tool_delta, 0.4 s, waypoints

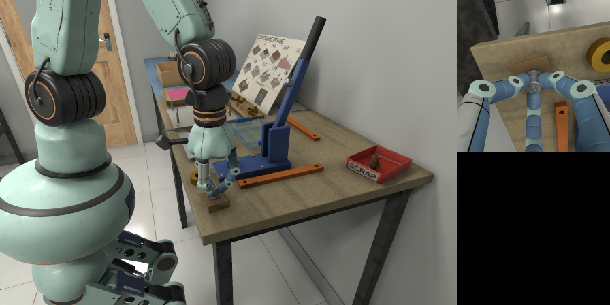R -40 329 453, -1 100 1, 34 0 94, 12, tips 0 -13 146, 12 7 147, -12 7 146. Base. Camera 374, -1 48 88, 100 3 0

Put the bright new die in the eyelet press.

R500500481500500500498t500520488i473484480m524486482
